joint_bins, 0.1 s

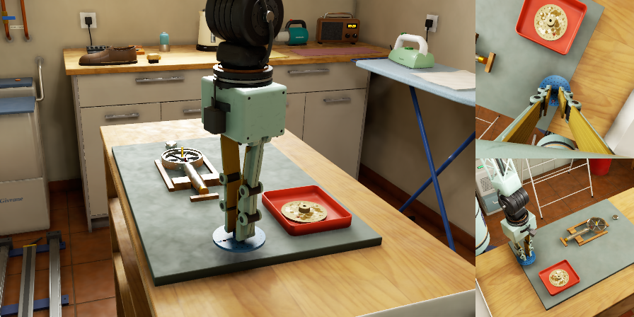R joints 69 28 135 0 17 6, 215 -492 74, 0 0 -100, -97 -26 0, 21. Torso joints 114. Camera -480 -229 483, 87 -32 -37, -34 -94 2

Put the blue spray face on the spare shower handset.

125 125 125 128 134 121 16 128
